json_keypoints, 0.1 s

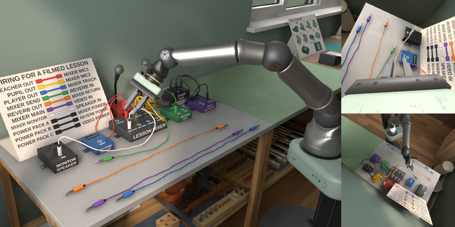R 788 -139 175, 64 15 -75, 60 -71 37, 24. Base. Camera 994 938 687, -28 -86 -43, -95 30 3
{"arm": {"points": [710.2, -157.4, 265.2, 774.2, -123.4, 167.0, 800.8, -154.5, 183.4]}, "base": [0.0, 0.0, 0.000]}

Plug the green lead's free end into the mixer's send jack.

{"arm": {"points": [726.4, -145.9, 245.4, 795.8, -107.6, 152.6, 818.3, -143.4, 165.2]}}
